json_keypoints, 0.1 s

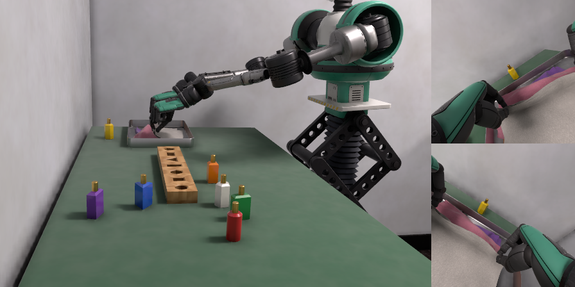R 659 -242 47, 26 12 -96, 96 1 27, 0, tips 14 35 125, 18 46 124, 6 45 63, -10 43 56, -22 42 51. L 661 -46 53, 28 -10 -95, -96 -1 -28, 0, tips 16 -42 122, 17 -57 124, 7 -45 62, -10 -43 56, -22 -42 51. Base. Camera 722 1410 370, -18 -95 -24, -98 17 5
{"right": {"points": [627.0, -255.4, 162.1, 648.9, -241.6, 44.5, 668.2, -241.4, 49.8], "thumb": [13.7, 35.4, 124.9], "index": [17.5, 45.7, 123.8], "middle": [6.5, 45.0, 62.7], "ring": [-10.1, 42.6, 55.9], "little": [-22.0, 41.8, 50.9]}, "left": {"points": [627.0, -34.4, 167.5, 651.5, -46.3, 50.2, 670.7, -46.1, 55.8], "thumb": [15.7, -42.5, 122.2], "index": [16.6, -56.6, 123.9], "middle": [6.6, -45.0, 62.4], "ring": [-10.1, -43.0, 55.6], "little": [-22.0, -41.9, 50.8]}, "base": [0.0, 0.0, 0.000]}

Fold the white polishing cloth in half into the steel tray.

{"right": {"points": [629.4, -255.5, 160.7, 651.8, -241.9, 43.2, 671.0, -241.7, 48.6], "thumb": [20.9, 77.5, 102.8], "index": [25.7, 12.1, 100.0], "middle": [6.5, 45.0, 62.6], "ring": [-10.6, 42.1, 56.4], "little": [-21.4, 41.4, 51.1]}, "left": {"points": [629.2, -34.4, 166.1, 653.9, -46.4, 48.8, 673.0, -46.3, 54.5], "thumb": [19.5, -73.2, 104.9], "index": [22.5, -25.3, 105.7], "middle": [6.6, -45.0, 62.3], "ring": [-10.2, -43.2, 55.4], "little": [-21.6, -41.9, 50.7]}, "base": [0.0, -0.1, 0.000]}
